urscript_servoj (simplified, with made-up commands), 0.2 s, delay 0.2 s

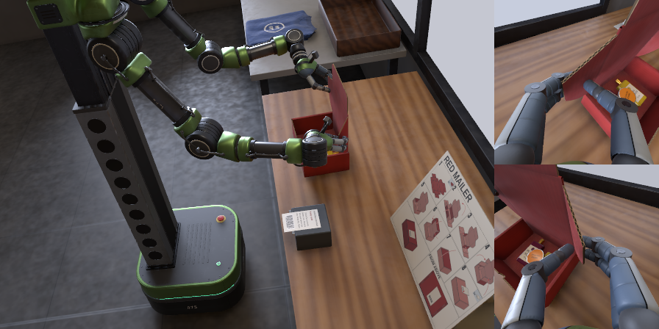R joints 16 26 67 66 -103 19, 697 -189 177, 63 57 -53, 67 -74 0, 10, tips 0 -12 146, 12 12 147, -12 17 147. L joints 9 22 73 66 -92 26, 706 134 176, 69 -50 -53, -59 -81 0, 13, tips 0 19 146, 12 -8 147, -12 -13 147. Torso joints 677. Base. Camera 544 -1429 1235, -10 74 -67, 99 0 -15
right: servoj([0.2751, 0.4512, 1.1678, 1.1512, -1.7904, 0.3283])
right: rq_move(235)
right: set_thumb([0.000, -0.012, 0.146])
right: set_index([0.012, 0.012, 0.147])
right: set_middle([-0.012, 0.017, 0.147])
left: servoj([0.1606, 0.3781, 1.2772, 1.1559, -1.6028, 0.4502])
left: rq_move(229)
left: set_thumb([0.000, 0.019, 0.146])
left: set_index([0.012, -0.008, 0.147])
left: set_middle([-0.012, -0.013, 0.147])
set_torso([0.677])
set_base([0.000, 0.000, 0.0000])

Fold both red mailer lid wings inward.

right: servoj([0.2528, 0.3351, 1.3440, 1.1571, -1.6717, 0.4513])
right: rq_move(252)
right: set_thumb([0.000, -0.007, 0.145])
right: set_index([0.012, 0.008, 0.147])
right: set_middle([-0.012, 0.017, 0.146])
left: servoj([0.1219, 0.2243, 1.4971, 1.1249, -1.4526, 0.5950])
left: rq_move(255)
left: set_thumb([0.000, 0.005, 0.140])
left: set_index([0.012, 0.001, 0.142])
left: set_middle([-0.012, -0.001, 0.142])
set_base([0.000, 0.000, 0.0001])
